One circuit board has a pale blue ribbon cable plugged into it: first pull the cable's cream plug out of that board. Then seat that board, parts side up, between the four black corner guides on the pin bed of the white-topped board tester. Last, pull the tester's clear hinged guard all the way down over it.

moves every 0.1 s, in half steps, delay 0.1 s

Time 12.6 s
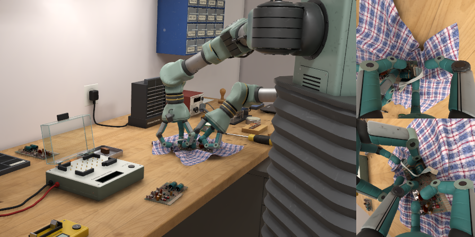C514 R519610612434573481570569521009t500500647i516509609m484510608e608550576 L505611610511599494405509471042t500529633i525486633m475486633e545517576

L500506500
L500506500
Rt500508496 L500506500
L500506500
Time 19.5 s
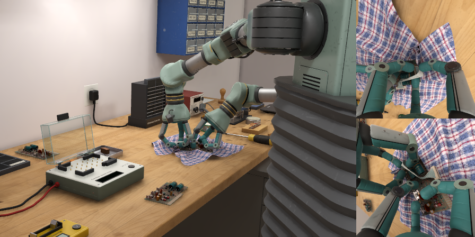C514 R519610612434573482570568521009t500500647i516509609m484510608e608550576 L505612610511599494405509471018t500516632i511494633m481489632e546517576

hold
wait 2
R510524492
hold
hold
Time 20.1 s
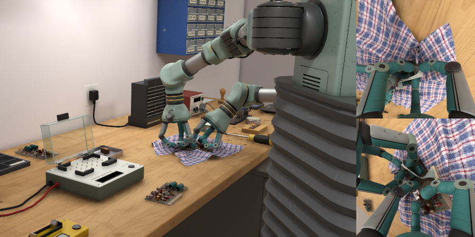C514 R519610612434573482570568521009t500500647i516509609m484510608e608550576 L505612610511599495405509471018t500516632i511494633m481488632e546517576

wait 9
Rt500509495
hold
hold
hold
hold
hold
hold
hold
Rt500510495
hold
hold
hold
hold
hold
hold
hold
hold
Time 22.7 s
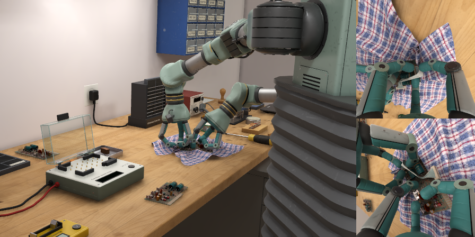C514 R519610612434573482570568521009t500500647i516509609m484510608e608550576 L505612610511599495405509471018t500516632i511494633m481488632e546517576

hold
hold
hold
Rt500511495
hold
hold
R510524492
hold
hold
hold
Rt500510495
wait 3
Rt500509494
hold
hold
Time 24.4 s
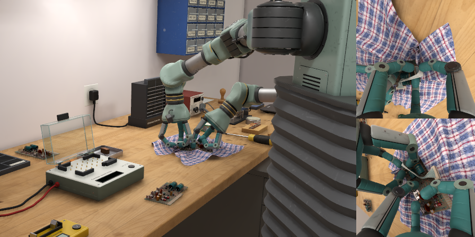C514 R519610612434573482570568521009t500500646i516509609m484510608e608550576 L505612610511599494405509471018t500516632i511494633m481489632e546517576

hold
hold
hold
hold
hold
Rt500510495
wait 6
Rt500510496
hold
hold
hold
hold
Rt500509495
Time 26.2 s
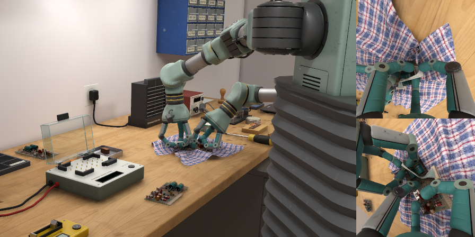C514 R519610612434573482570568521009t500500647i516509609m484510608e608550576 L505612610511599495405509471018t500516632i511494633m481489632e546517576

hold
Rt500509494
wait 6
Lt500496498i494503496m506504497
Li493503495m507504496
Rt500510495 Lt500495497
Lt500494497i492504495m508505496
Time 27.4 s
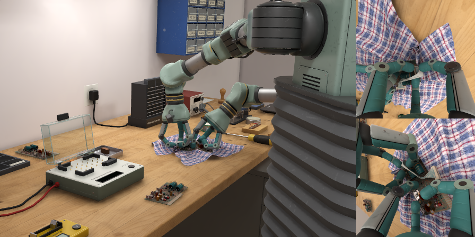C514 R519610612434573482570568521009t500500646i516509609m484510608e608550576 L505612610511599495405509471018t500516632i511494633m481489632e546517576

Li491504494m509505496
Lt500494496i490505493m510506495
Rt500510495 Lt500494496i489505492m511506494
Lt500493496
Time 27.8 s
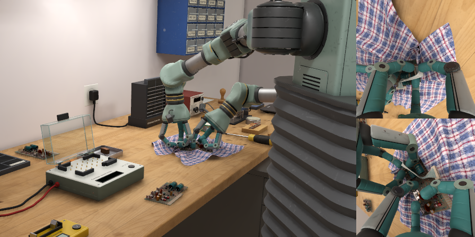C514 R519610612434573482570568521009t500500647i516509609m484510608e608550576 L505612610511599494405509471017t500514632i511495633m481489632e546517576

Li488506491m512507493
Lt500493496i487506491m513507493
Rt500510495 Lt500492495i486507490m514508492
hold
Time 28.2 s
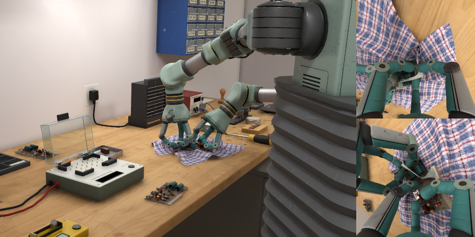C514 R519610612434573482570568521009t500500647i516509609m484510608e608550576 L505612610511599494405509471016t500514632i511495633m481489632e546517576

Lt500495496i491504493m512506494
Lt500501499i499499497m507503498
Lt500505500i505496499m503501500
Lt500505501i505495500
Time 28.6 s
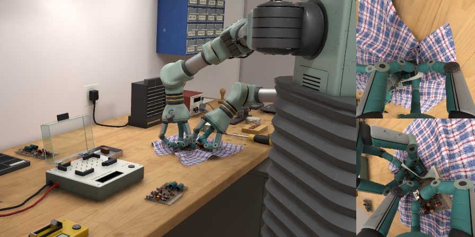C514 R519610612434573482570568521009t500500647i516509609m484510608e608550576 L505612610511599495405509471017t500515632i511495633m481489632e546517576

Rt500510495 Li505496500
Li503498501m503502500
L503502497t500501500i501500500
Lt500495500i497502500m501501500
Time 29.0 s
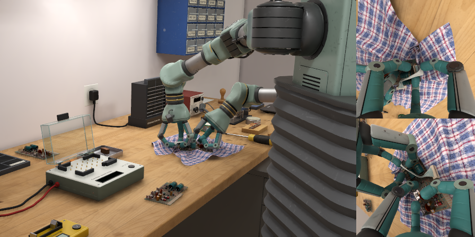C514 R519610612434573482570568521009t500500647i516509609m484510608e608550576 L505612610511599495405509471024t500520633i517490632m482490633e546517576

L503502497i496502500m500500499
L503502497t500495500m500499500
Lt500495499i496502500
Lt500500499i496502500
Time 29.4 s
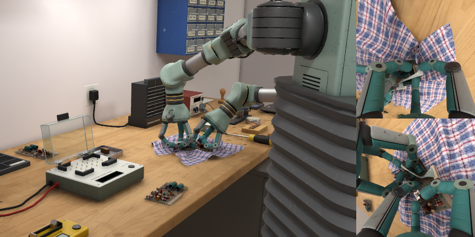C514 R519610612434573482570568521009t500500647i516509609m484510608e608550576 L505612610511599495405509471020t500517634i514492632m481489633e546517576

Li496502500
Lt500499499i500501500
R510524492 Lt500494497i496503496m506503497
Lm505503497
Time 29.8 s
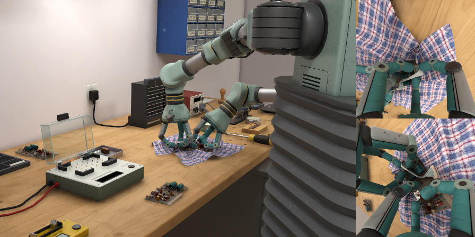C514 R519610612434573482570568521010t500500647i516509609m484510608e608550576 L505612610511599495405509471019t500517633i511493633m481489633e546517576

Rt500509495
Li495503496m506503497
Lt500495497i494503496m507503497
hold
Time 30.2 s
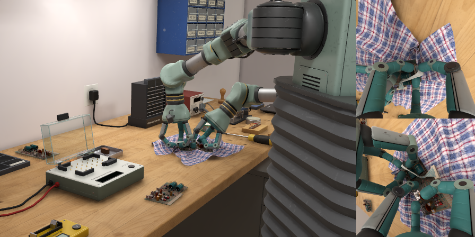C514 R519610612434573482570568521010t500501646i516509609m484510608e608550576 L505612610511599495405509471017t500515632i512494632m481490632e546517576

Lt500494497i493504495m508504496
Lt500494496i492504494m509504495
Lt500493496i491504494m510505495
Li490505493
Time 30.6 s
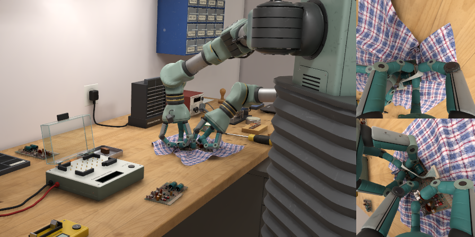C514 R519610612434573482570568521010t500501646i516509609m484510608e608550576 L505612610511599495405509471016t500514632i512494632m481490632e546517576

Rt500508496 Lt500493496m511505494
Li489506492m512506494
Lt500492495i488506491m513506493
Lt500491495
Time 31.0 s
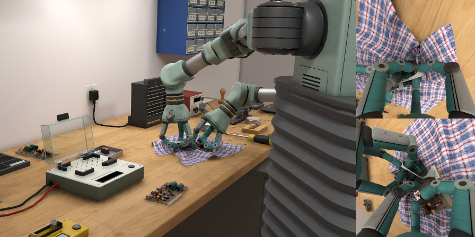C514 R519610612434573482570568521009t500500646i516509609m484510608e608550576 L505612610511599495405509471016t500514632i512494632m481490632e546517576

Lt500491494i487507490m514507492
Lt500491494i486507489m515507491
Lm516508491
Lt500490494i485508488m516508490
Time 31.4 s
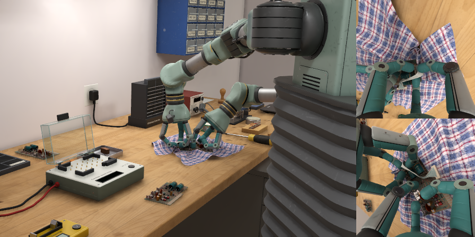C514 R519610612434573482570568521009t500500647i516509609m484510608e608550576 L505612610511599495405509471015t500513631i512494632m481490632e546517576

Rt500508496 Lt500490493i484508487m517508489
Lt500489493m517509489
L503496497t500489492i483509486m518509488
L503490497t500488492i482509485m519510487
L504486499i481510484
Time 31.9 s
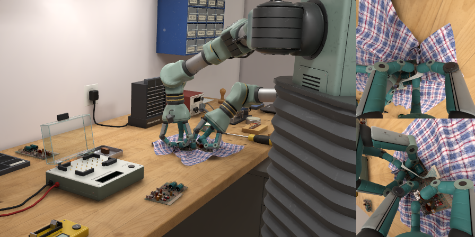C514 R519610612434573482570569521009t500500646i516509609m484510608e608550576 L505612610511599495405509471014t500512631i511495633m481491632e546517576

L502480499t500487491i481510483m521510485
Rt500507496 L503474501t500487491i480510482m522511484
R512522493 L503468501i481510482m521510484
L504472500t500488492i483507487m517509488
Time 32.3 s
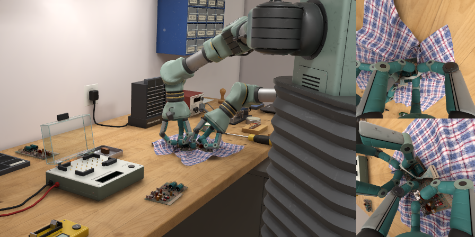C514 R519610612434573482570568521009t500500646i516509609m484510608e608550576 L505608610511599494405509471009t500513633i506495631m486491631e547514576

L506476504t500490493i491506493m510507493
R510522492 L508484504t500492495i494505496m507505496
Lt500493496i496504497m505504497
R510524492t500507497 Lt500494497i498503498m503503498
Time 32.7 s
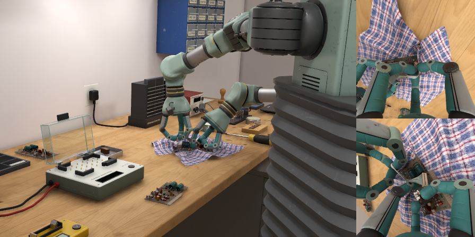C514 R519610612434573482570568521009t500500646i516509609m484510608e608551576 L505605610511599494405509471009t500513634i506495631m487491631e548512576

Lt500495497i499502499m502502499
Rt500508497 Lm501502499
R510524492 Lt500495497i500502500
Lt500496497m500502499
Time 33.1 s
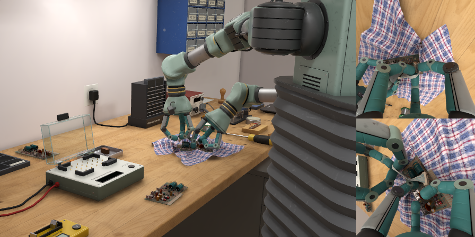C514 R519610612434573482570568521009t500500647i516509609m484510608e608550576 L506605610511599494405509471010t500514635i506494631m486491632e548512576

L499500498i501502500
R508524493 Lt500496497m500501500
Rt500508496 Li502502500
hold
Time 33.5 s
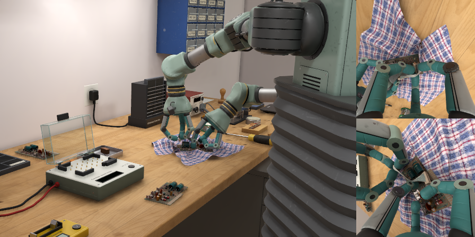C514 R519610612434573482570568521009t500500647i516509609m484510608e608550576 L506605610511599494405509471012t500514635i507493632m484490633e548512576

Li501503500
Rt500508496 Lt500496498
L498492501502500499500
L499470503505498502500
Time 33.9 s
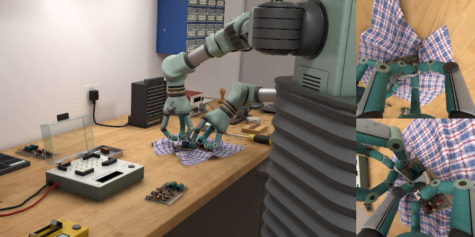C514 R519610612434573482570569521009t500500647i516509609m484510608e608550576 L506605610511599494405509471013t500514635i508493632m484490633e548512576

L500442504509494507500
L501416504518492513500
L497402503526490518500
L487400500531488520500t500499497i504501500m505504499e554410490
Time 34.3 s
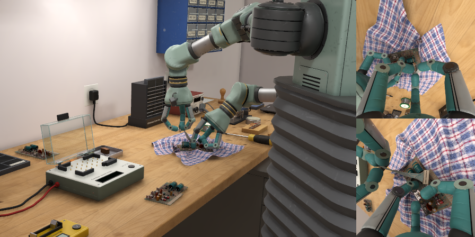C514 R519610612434573482570568521009t500500647i516509609m484510608e608550576 L506595611506600502405507468013t500514635i508493633m484490633e553505576

L471412496531488520500i505501500e529404485
L464442490523490515500t500498497m506505499e502430489
Lt500497497m505505498
L488494496503498503500t500497498m504504498
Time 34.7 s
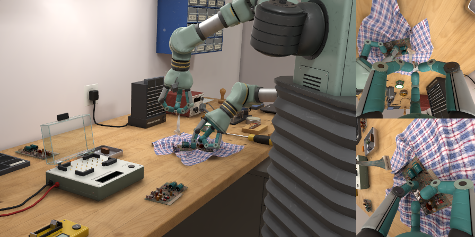C514 R519610612434573482570569521009t500500647i516509609m484510608e608550576 L500581611494598520407502462012t500514632i513493633m488493634e560488574

hold
Lt500500501i499500500m500499500
L502500499m498498501
hold
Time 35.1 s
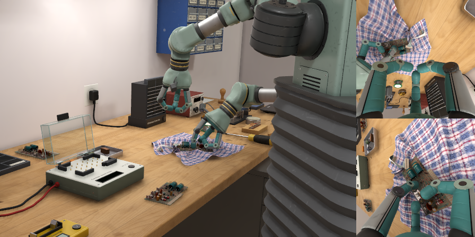C514 R519610612434573482570569521009t500500647i516509609m484510608e608550576 L500580611493598520407501462009t500512632i512493633m490495632e560488574

Lt500501501i499500500
L498498501
L495506498497502499500t500508500i506496500m493496500
Rt500507496 L486524492493504498500t500512500i510494500m489494500
L479548484486508497500
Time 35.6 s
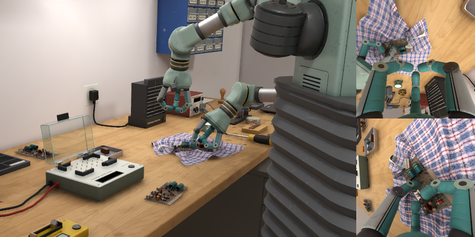C514 R519610612434573482570569521009t500500647i516509609m484510608e608550576 L500581611493598520407501463013t500515633i513493633m488493633e560488574

L471566479482512496500
L467574476481514494500
Rt500508496 L467576474481514494500
L472572476481512494500
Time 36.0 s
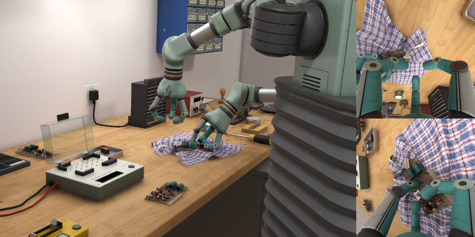C514 R519610612434573482570568521009t500500646i516509609m484510608e608550576 L495593607497600509405500469034t500525633i522488633m478488633e550499576

L478564482486510497500
L488556490490506497500
L493550494
L499544496e480536499
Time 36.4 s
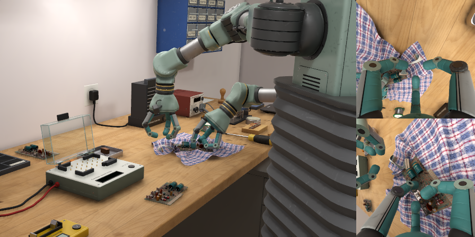C514 R519610612434573482570568521009t500500646i516509609m484510608e608550576 L492603604500600501403500475034t500525633i522488633m478488633e545507576

L499538498
L500530500
L500526500
L500520500
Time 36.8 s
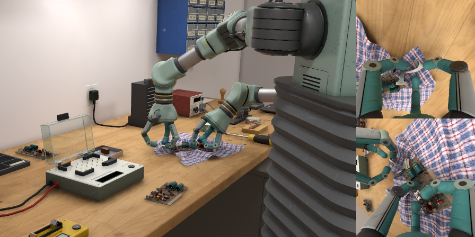C514 R519610612434573482570568521009t500500646i516509609m484510608e608550576 L491611603500600500403500475034t500525633i522488633m478488633e542513576

hold
hold
hold
Rt500508496 Lt500496500i497502500m503502500
Lt500494500i495502500m505502500
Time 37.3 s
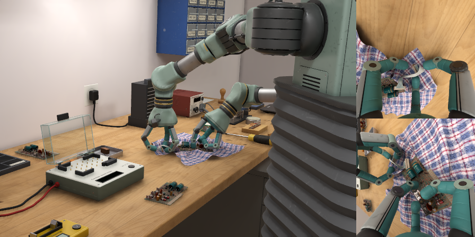C514 R519610612434573482570568521009t500500646i516509609m484510608e608550576 L491613603500600500403500475034t500525633i522488633m478488633e542514576

Li495502500m505502500
Lt500496500i495503500m505502500
Lt500497500i496503500m505503500
Rt500509497 Lt500497500i496503500m505503500
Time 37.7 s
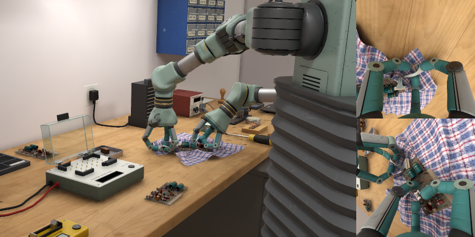C514 R519610612434573482570568521009t500500646i516509609m484510608e608550576 L491613603500600500403500475022t500519633i516490633m484490633e542514576

Lt500496500i495503500m500500499
Lt500496499i500500499
Rt500508496 Lt500495499i500500499m499500499
Lt500499498i497502498m502502499
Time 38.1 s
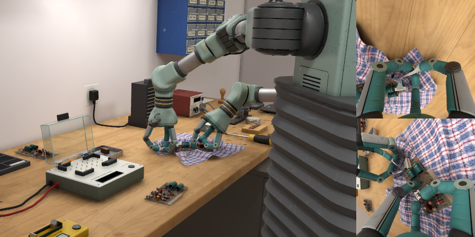C514 R519610612434573482570569521010t500501647i516509609m484510608e608550576 L491613603500600500403500475018t500517633i514492634m485491633e542514576

Lt500498498i494504497m505504498
R510524492 Lt500497497i492505496m507504496
Li492504495m507504496
Rt500507495 Lt500496497m505503497
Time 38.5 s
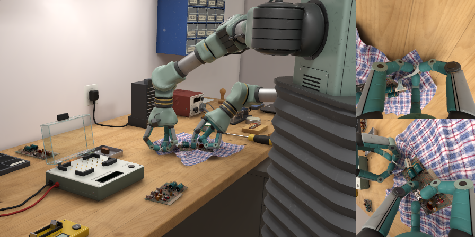C514 R519610612434573482570569521010t500501647i516509609m484510608e609551576 L491613603500600500403500475011t500515632i511494631m488493631e542514576

Lt500497499i496502498m503502499
Lt500499500i499501500m501500500
R508522493 Li499501500
Rt500508496 Lt500499500i498501500m501501500
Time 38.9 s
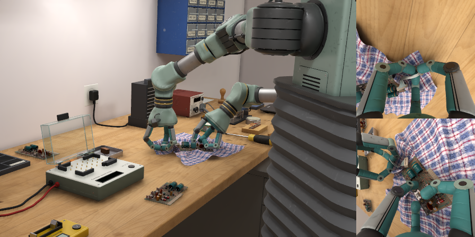C514 R519610612434573482570568521009t500500646i516509609m484510608e608551576 L491613603500600500403500475006t500512630i508495630m491494630e542514576

hold
R510524492
Rt500508497 Lt500498500i498502499m502501499
hold
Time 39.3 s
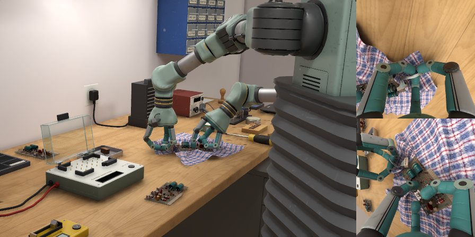C514 R519610612434573482570568520009t500500646i516509609m484510608e608550576 L491613603500600500403500475005t500512630i507495631m491494630e542514576

L491494499
L480488497m502502499
L464484496
L454488496t500498500i497501499m502502499
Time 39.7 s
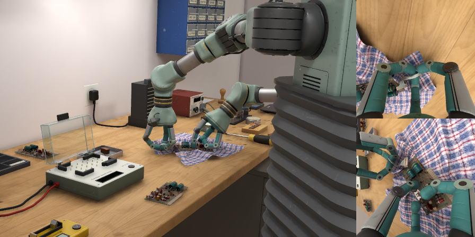C514 R519610612434573482570569520009t500500647i516509609m484510608e608551576 L490612603500600500403500475003t500511631i507496631m492494630e540513575

L445492497m502502499
L443496496i497501498
L445498495i499500500m501501500
L449500496
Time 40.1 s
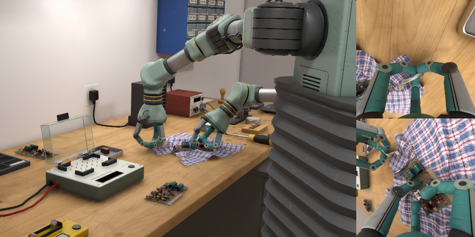C514 R519610612434573482570568520009t500500647i516509609m484510608e608551576 L480611602500600500403500475002t500510632i506497630m492495630e532515574

L458504496
L467508497
R510522492 L473512497
L478514498t500496501i497502501m498499501
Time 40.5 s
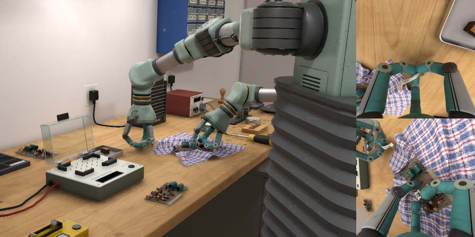C514 R519610612434573482570568521009t500500647i516509609m484510608e609551576 L473612602500600500403500475002t500510631i506496631m492495631e525518572

L484510497t500501501m498499501
Li498502502
R507524491 Li498502502
Li498502502m500501500
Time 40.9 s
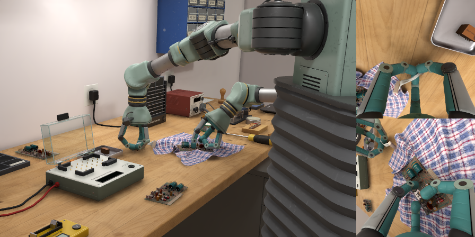C514 R519610612434573482570568521009t500500647i516509609m484510608e609551576 L470612602500600500403500475002t500511632i503498631m489493632e523519571

Li497501502
Rt500508496 Li501499501m501502499
L501508497t500496498i499501499m504503497
Lt500495497i497502497m507504495
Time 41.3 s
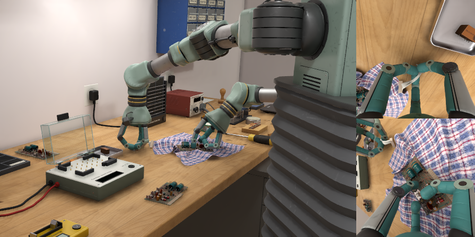C514 R519610612434573482570568521009t500500647i516509609m484510608e608551576 L470613602500600501403500475002t500512633i501499630m489493633e523519571

Lt500496498i498501499m505503497
hold
hold
hold
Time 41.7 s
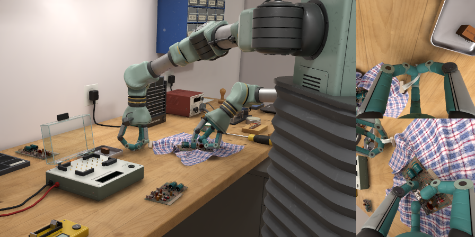C514 R519610612434573482570568521009t500500647i516509609m484510608e608551576 L470613602500600501403500475001t500511632i501499630m489493632e523519571

hold
L500500500500500500500
hold
hold
Rt500507496 Li498502499m505504497
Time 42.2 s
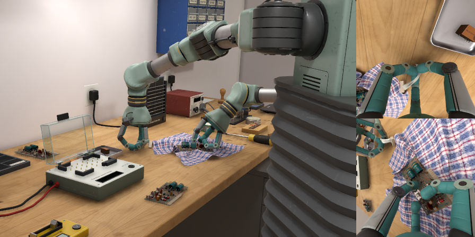C514 R519610612434573482570568521009t500500647i516509609m484510608e608551576 L470613602500600501403500475001t500511632i501498630m490493632e523519571

L500498500t500496498i497503498
Rt500507496 Lt500495497i496503497m506504496
Lm507505495
Lt500495497
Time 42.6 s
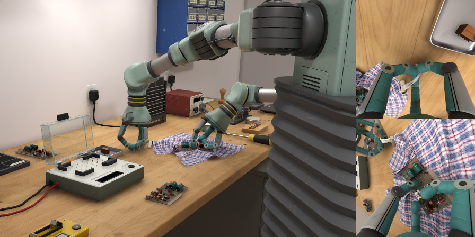C514 R519610612434573482570568521009t500500646i516509609m484510608e608551576 L470612602500600501403500475000t500510632i501498631m490493632e523519571

Li495504496
R510510492 L501502497t500498498i499502498m504503496
R510492492 L503504497t500508500i510495501m495498499
R511470494 L503506497t500517502i522488502m486493500
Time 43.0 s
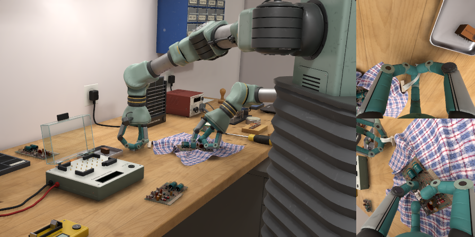C514 R519610612434573482570568521009t500500646i516509609m484510608e610552577 L470613602500600501403500475000t500511632i501498630m490493632e523519571

R516448496t500506497 L505502496498500501500t500519501i525486503m484491501
R527426498t500502499 Lt500517501i525486504
R544412498t500498501 Lt500507500i514492502
R562404500502500499500t500495503 L503494497t500501500i504498501
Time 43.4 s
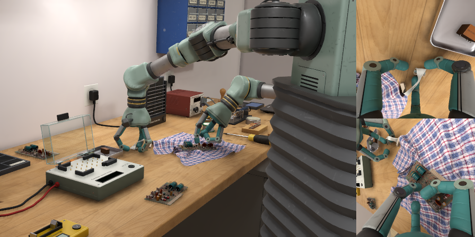C514 R522602612435574482572567520014t500507643i516509609m484510608e619554581 L470614602500600500403500475045t500532633i527484632m475485632e524519571

R571400501503502497500t500494503 Li499501500
R580404502508504493500e579486539 L501494497
R585408500513508489500 Li498501500
R590416500520512484500
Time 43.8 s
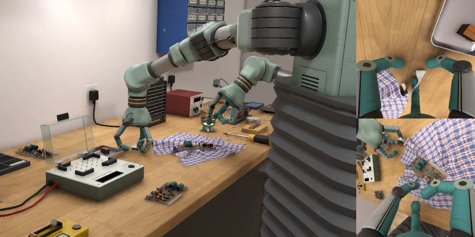C514 R532587612437576485573565521010t500501646i516509609m484510608e631552587 L470613602500600500403500475047t500531633i528484633m474484632e524519571

R592426500526516479500
R590436500530518478500
R586444502529518476500e564428540
R582450501529518476500e562412541
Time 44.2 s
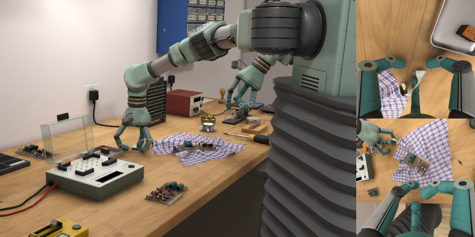C514 R551572614446584506583551522010t500501646i516509609m484510608e648543595 L470613602500600500403500475046t500531633i527484633m474484632e524519571

R580452502529518476500e553402538
R577456499528518477500e545402530
R575458500526516479500e537396525
R564464500523514481500e526402518
